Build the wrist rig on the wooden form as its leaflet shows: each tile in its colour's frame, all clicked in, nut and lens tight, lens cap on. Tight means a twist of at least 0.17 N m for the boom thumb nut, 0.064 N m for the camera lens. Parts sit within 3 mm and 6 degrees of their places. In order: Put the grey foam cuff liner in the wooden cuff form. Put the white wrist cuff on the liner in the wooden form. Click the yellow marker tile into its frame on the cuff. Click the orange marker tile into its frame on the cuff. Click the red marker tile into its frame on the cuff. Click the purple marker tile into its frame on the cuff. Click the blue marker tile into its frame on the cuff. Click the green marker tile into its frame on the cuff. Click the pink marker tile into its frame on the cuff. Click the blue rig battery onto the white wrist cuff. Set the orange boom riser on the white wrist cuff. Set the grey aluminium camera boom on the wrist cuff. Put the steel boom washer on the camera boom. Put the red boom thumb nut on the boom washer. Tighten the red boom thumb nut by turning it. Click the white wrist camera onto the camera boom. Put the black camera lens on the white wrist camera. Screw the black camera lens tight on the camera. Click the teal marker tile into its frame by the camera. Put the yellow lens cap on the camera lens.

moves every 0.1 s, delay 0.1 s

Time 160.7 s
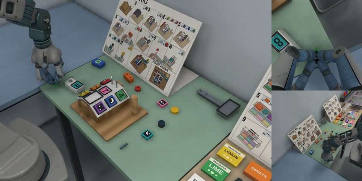C543 R413673461500600501414500551011t500484656i514500656m500514656r484500656e392566406

R500499506499465500500t500505498i492500496m500492496r508500496
R500506504500473501500t500506497i490500495m500490495r509500495
R500515502500485501500
R500517500500494500500
R500513500
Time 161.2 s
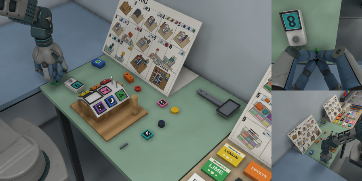C543 R414675463499600500400499502011t500484656i514500656m500514656r484500656e393567409

R500507500
R500503500
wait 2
Rt500505498i492500496m500492496r508500496
Rt500499499i500500498m500499498r501500498
R500500500t500493501i508500501m500508501r494500501
Rt500491501i511500501m500511501r491500501
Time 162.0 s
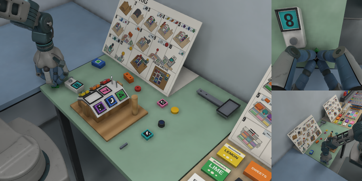C543 R414678464500600500400500501011t500484656i514500656m500514656r484500656e394568411

Ri510500502r491500502
hold
hold
hold
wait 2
R500497500
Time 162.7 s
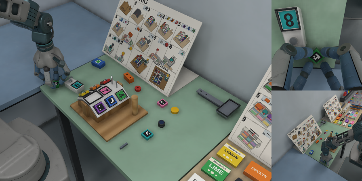C543 R414678464500600500400500501031t500476657i525500657m500525657r475500657e394568411

R500492499
R501489499
R501489500
R500492501
R500496500
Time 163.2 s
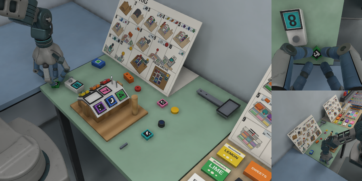C543 R414674464500600500400500501031t500475657i525500657m500525657r475500657e393566409

hold
hold
R500500500
R500499500500495500500t500489500i510500500m500510500r490500500
R500498500500487500500
R500498500500481500500r491500500e498502498
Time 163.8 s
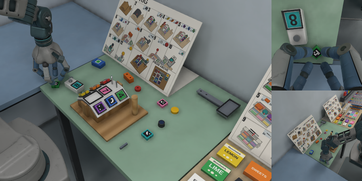C543 R414673463500600500400500498035t500473657i527500657m500527657r473500657e393566409

R500498500500479500500i504500500
R500498500500479500500
R501498501500478500500
R501498501500478500500
R500498500500478500500
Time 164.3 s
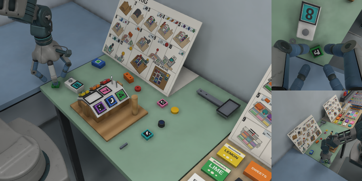C543 R414672464500600500408500460052t500465657i535500657m500535657r464500657e393566408

R501498500500479500500
R501498500500481500500
R500499500500486500500
hold
hold
